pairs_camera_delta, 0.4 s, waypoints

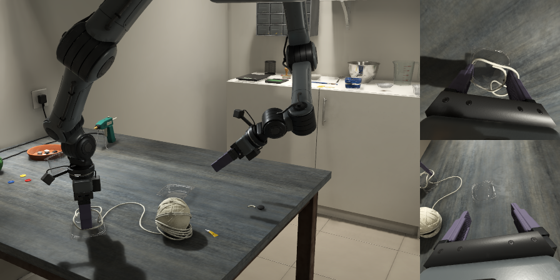R 40 65 1392, -69 54 48, 39 -27 88, 88. L -340 213 1244, 1 96 29, -28 -27 92, 72. Base. Camera 592, -2 -96 -29

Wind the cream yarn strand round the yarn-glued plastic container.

R: position x=-5 y=-8 z=+8 rotation rx=-3.0 ry=-2.2 rz=+0.9 grip=-3 | L: position x=+0 y=-10 z=-2 rotation rx=+0.0 ry=+0.0 rz=-0.1 grip=-3
